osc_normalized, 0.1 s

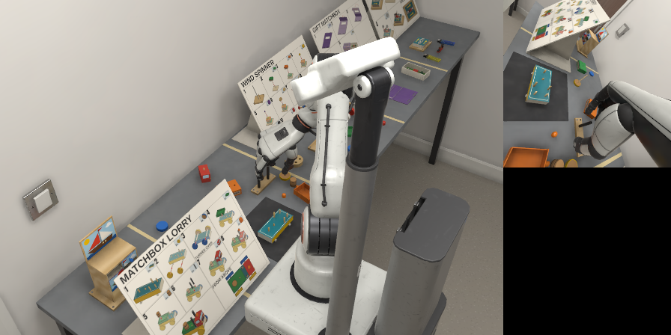R 414 -306 96, 19 -8 -98, 55 83 4, 40, tips 21 24 177, 22 108 178, 9 62 105, -14 58 94, -30 56 85. Base. Camera -308 801 1279, 44 -61 -66, -82 -57 -2

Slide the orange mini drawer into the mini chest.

[-0.060, -0.077, -0.011, -0.019, -0.012, 0.105, 0.41, 0.000, 0.000, 0.000, 0.000, 0.000, 0.000, 0.000, 0.000, 0.000, 0.000, 0.000, 0.000, 0.000, 0.000, 0.000, 0.000, 0.000, 0.000]
